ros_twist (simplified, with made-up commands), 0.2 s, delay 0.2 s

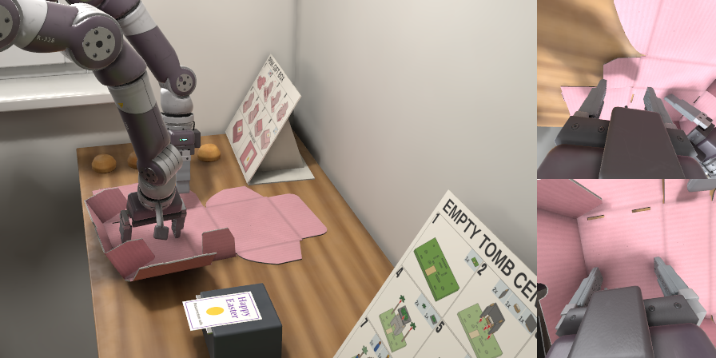R 430 -5 870, -3 42 -91, 100 6 0, 94. L 524 128 906, -7 -16 -98, -1 -99 16, 68. Base. Camera 174 -1297 1673, 32 83 -46, 93 -36 1

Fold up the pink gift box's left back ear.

right_twist: {linear: {x: 0.002, y: 0.001, z: -0.001}, angular: {x: 0.00, y: 0.00, z: 0.00}}
right_gripper: {position: 0.094}
left_twist: {linear: {x: 0.004, y: -0.011, z: -0.067}, angular: {x: -0.03, y: -0.04, z: 0.05}}
left_gripper: {position: 0.068}
cmd_vel: {linear: {x: 0.000, y: 0.000}, angular: {z: 0.00}}
